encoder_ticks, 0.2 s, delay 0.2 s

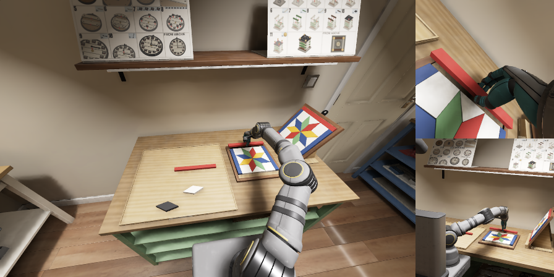R joints 48 66 59 57 -51 43 -2, 659 -183 50, 0 0 -100, 100 1 0, 17, tips 13 24 104, 20 54 105, 6 54 105. Torso joints 512. Base. Camera 25 147 645, 76 -10 -64, -12 -99 0
2599,2801,2721,2702,1465,2536,2020,17,13,24,104,20,54,105,6,54,105,512,0,0,2048

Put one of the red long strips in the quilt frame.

2597,2804,2719,2695,1464,2537,2016,3,14,32,102,19,48,104,5,51,104,512,0,0,2048
